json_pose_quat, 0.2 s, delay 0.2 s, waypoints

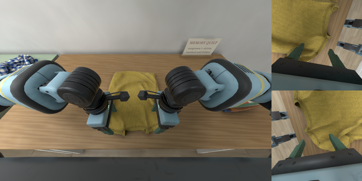R 350 -83 857, -3 14 -99, 100 0 -3, 83. L 345 96 859, -3 -14 -99, -100 0 3, 83. Base. Head 0 52. Camera 213 0 1227, 62 0 -79, 0 -100 0
{"right": {"position": [0.350, -0.083, 0.857], "rotation": [0.062, -0.705, -0.705, -0.040], "gripper": 0.083}, "left": {"position": [0.345, 0.096, 0.859], "rotation": [0.060, 0.706, -0.704, 0.041], "gripper": 0.083}, "base": [0.000, 0.000, 0.000], "head": [0.001, 0.906]}

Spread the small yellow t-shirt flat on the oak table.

{"right": {"position": [0.358, -0.125, 0.889], "rotation": [0.061, -0.706, -0.704, -0.044], "gripper": 0.061}, "left": {"position": [0.353, 0.137, 0.891], "rotation": [0.070, 0.706, -0.704, 0.045], "gripper": 0.061}, "head": [0.004, 0.906]}
